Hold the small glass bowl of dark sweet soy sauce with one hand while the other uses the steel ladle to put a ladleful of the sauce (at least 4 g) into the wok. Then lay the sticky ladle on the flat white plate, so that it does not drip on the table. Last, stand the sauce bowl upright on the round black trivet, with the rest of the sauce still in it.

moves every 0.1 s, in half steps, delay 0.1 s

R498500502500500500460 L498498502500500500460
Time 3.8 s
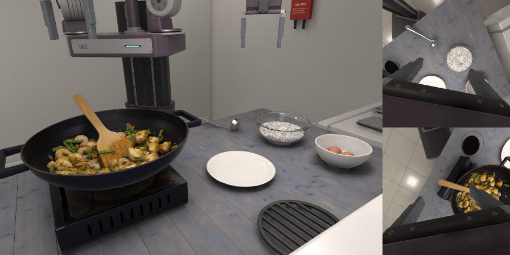C523 R418511435500600500597500475110e397426493 L559525486500600500597500475110e508421500

R503504507500502498460 L493502505500496500460
R509512514503506495460 L484508509502490500460
R522526530507512489460 L469516518504478501484
R533542546510516484466 L457524529507466504500
R543554557513522478500 L445530537509456504500
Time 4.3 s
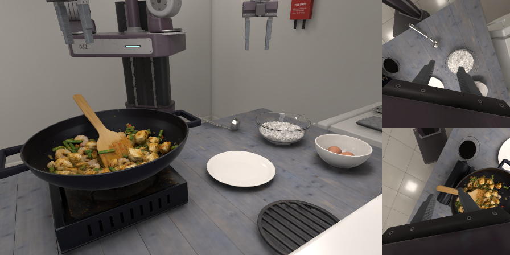C523 R421515439505600503595496469042e397426493 L555528488499600502599501487056e507421500

R549560566516528475500 L437532541511448505500
R553560567517530471500 L435532541513442505500
R551554563517530471500 L436528539513440505500
R549546554519530471500 L437526535513440505500
R549538548519532469500 L435524533513442507500
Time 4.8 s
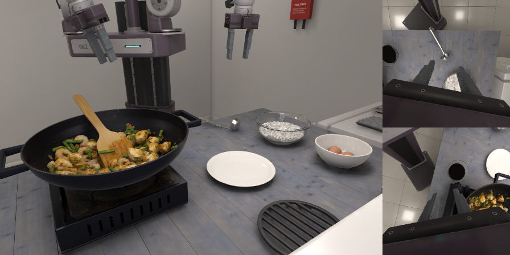C523 R435530455530595513582482445036e397426494 L539536499492599510593504536056e505420502

R550534542517532469500 L436524531513442507500
R551530536517530471500 L436524529513442505500
R551526528516528473500 L441528526511448505500
R547526521514524476500 L448532521509456504500
R538522513508516483500 L460530515507468504500
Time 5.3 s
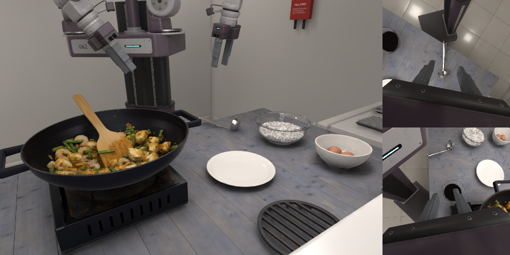C523 R449539465555582515558475423036e399429489 L523544506481597514563501577056e507421503

R525516506504510491500 L473524510505482503500
R514510503 L485514505502492502500
R503504503501502496500
hold
L498498502
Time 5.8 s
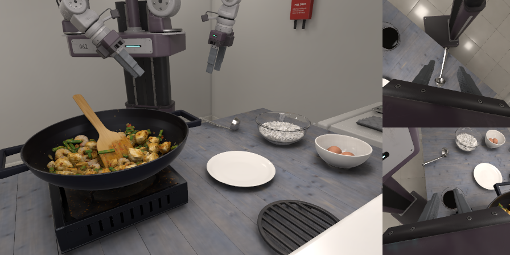C523 R454542466561578514551474418036e401433485 L519548508477596514553500585056e511423503

hold
hold
hold
R498502500 L498502500
R498512500e500512500 L498512500e500512498
R498524500e500526502 L498524502e498526500
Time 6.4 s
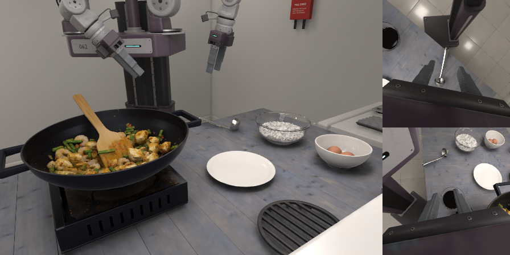C523 R454543466561578514551474418036e401433485 L519549508477596514553500585056e511423503

R498536502e502538502 L498536502e496538499
R498546502e502546498 L498544500e502544498
R498556502e504552493 L498554500e511552496
R498550500e503548495 L498550500e507548497
R498542500e500544500 L498544500e500544498
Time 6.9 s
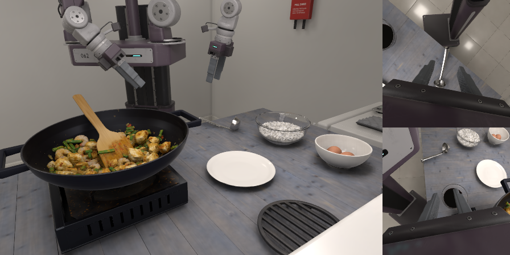C523 R454555466562578514551474418036e401446484 L519561508477596514553500585056e513436502

R498542500e500544500 L498542502e500544500
R496544501e502544498 L498544502e502544498
R498540502e502542500 L498540502e498542500
R498542500e502542500 L498540500e498542500
R498542500e502544500 L498542500e498542500
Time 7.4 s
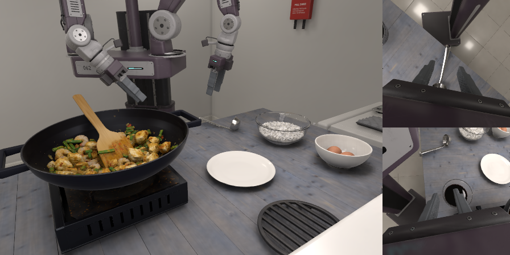C523 R454565466562578514551474418036e401455484 L519571508477596514553500585056e513445502

R498544500e502544500 L498544500e500544498
R498542502e502544500 L498542500e500544500
R498542502e502542500 L498540502e500542500
R498540502e502540502 L498538502e498540500
R498538500e500540502 L498536502e496540499
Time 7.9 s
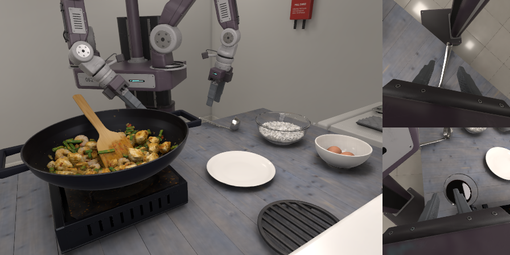C523 R454577466562578514551474418036e401467484 L519583508477596514553500585056e513457502

R498530500e498534508 L498530500e489536502
R498518500e498524508 L498518500e489524502
hold
hold
hold
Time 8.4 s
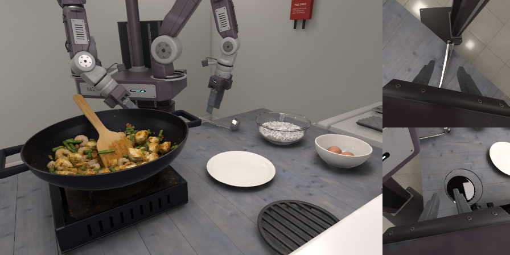C523 R454583466561578514551474418036e401474485 L519589508478596514553500585056e511464503

hold
hold
R502506502 L496508501
R507512504 L493516503
R518524504 L493528505500500498500
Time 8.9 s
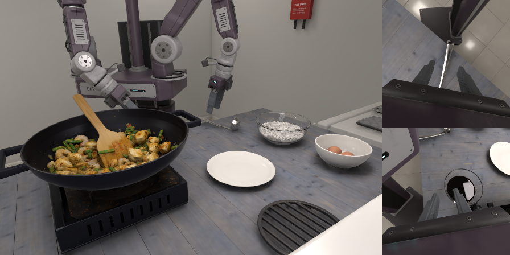C523 R454584466562578514551474418036e401474485 L519590508477596514553500585056e512464503

R523534505 L490540506
R527538506 L488548508
R529538507500500500500 L488548508
R523532507 L488538508
R515524505 L491528504
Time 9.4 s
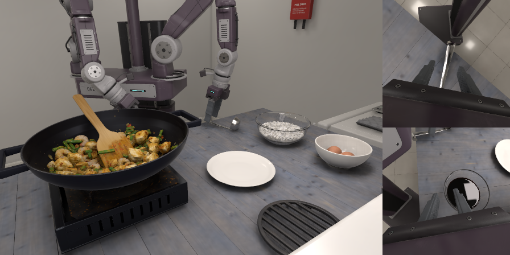C523 R461592468561578514551474418036e408481481 L516601510478596514553500585056e522472502

R508514502 L493516503
R504506501 L496508501
R502502502
hold
L498500500
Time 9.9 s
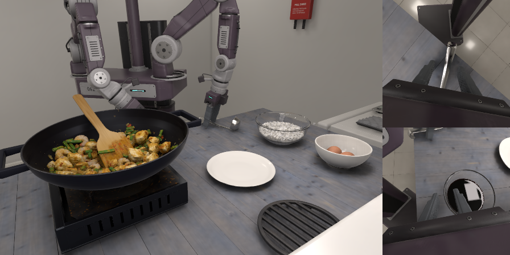C523 R463596468561578514551474418036e410484480 L515605510478597514553500585056e526476501

R498498500500500500464 L498500500500500500460
L498498502500500500460
L498498502500500500460
L498500500500500500480
L498500500
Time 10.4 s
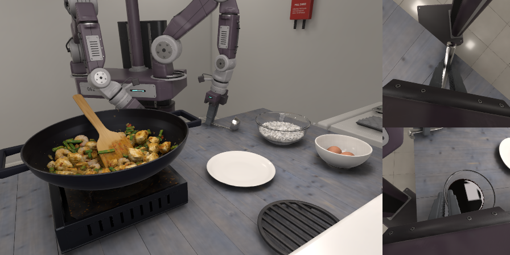C523 R463596468561578514552474418006e410484480 L515605510478597514553500585016e526476502

hold
hold
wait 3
R496498499
R494498499 L496498501
hold
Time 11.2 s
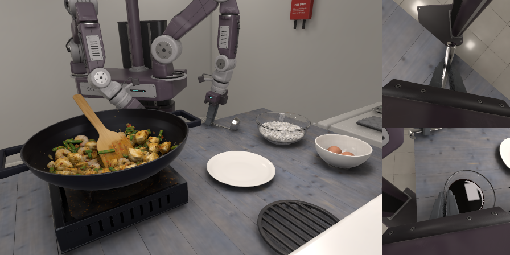C523 R463596468561578514552474419006e410484480 L515605510478597514553500585016e526476501

hold
R496498499
hold
R496496499 L498496500
R498492500 L498492498
R500480500 L499480496502500500500
R502464500 L495466493504496501500
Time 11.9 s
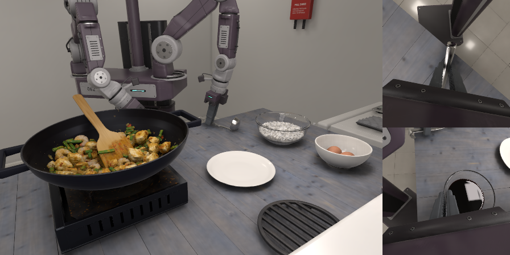C523 R463596469561578515552475418006e410484480 L515605510478597514553500585016e525475501

R506448501498504498500 L493450484507490504500
R510432502 L488434473512484509500
R514418503 L483422459515478514500
R518412504 L479414448519474515500
R516416502498502498500 L473412439521470517500
